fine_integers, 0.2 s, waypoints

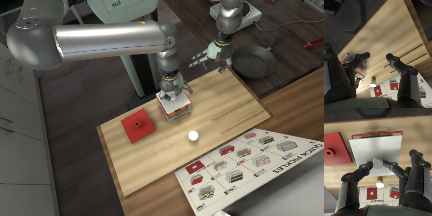R 449 6 145, 0 3 -100, -1 100 3, 21, tips 0 -20 145, 23 78 145, 0 18 146, -23 79 145. L 429 226 167, -1 0 -100, 71 70 -1, 38, tips 0 29 145, 23 -101 131, 0 -27 147, -23 -103 129. Base. Camera 777 -137 761, -43 11 -90, 44 89 -10
44942,596,14489,195,-31371,-424,2072,0,-2002,14459,2303,7806,14525,0,1841,14610,-2303,7861,14494,42898,22551,16723,-12119,-28856,145,3753,0,2869,14530,2303,-10090,13076,0,-2654,14713,-2303,-10254,12924,0,0,0

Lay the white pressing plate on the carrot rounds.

44755,897,14128,85,-31320,-562,622,0,-1164,14181,2303,7773,14541,0,636,14210,-2303,7891,14482,42899,22483,16661,-12105,-28842,126,3751,0,2848,14531,2303,-10344,12829,0,-2663,14707,-2303,-10236,12983,2,-1,2
